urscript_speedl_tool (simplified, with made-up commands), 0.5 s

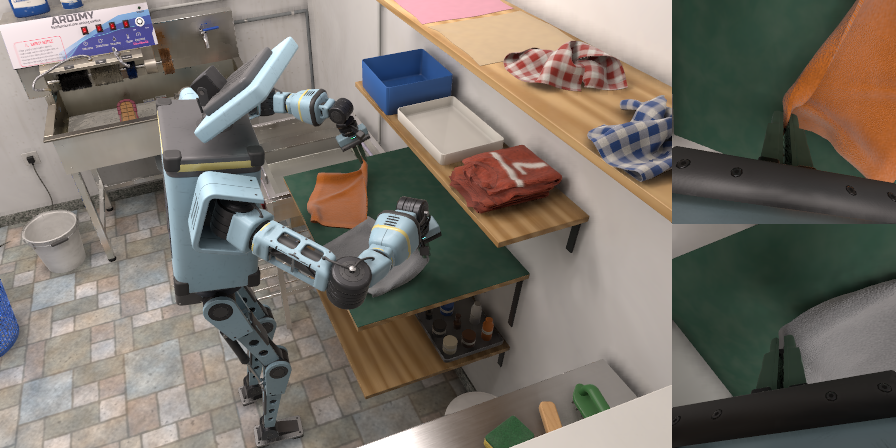R 206 1116 1203, 24 94 22, -91 30 -29, 3. L 40 1114 1719, 34 94 -4, -91 31 -28, 4. Base. Camera 2092, -3 64 77, 100 5 0

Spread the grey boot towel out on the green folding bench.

right: speedl(in_tool([-0.002, 0.017, -0.005, 0.00, 0.00, 0.00]), a=5)
right: rq_move(254)
left: speedl(in_tool([0.000, 0.016, -0.007, 0.00, 0.00, 0.00]), a=5)
left: rq_move(255)
set_base([0.019, 0.000, 0.000])
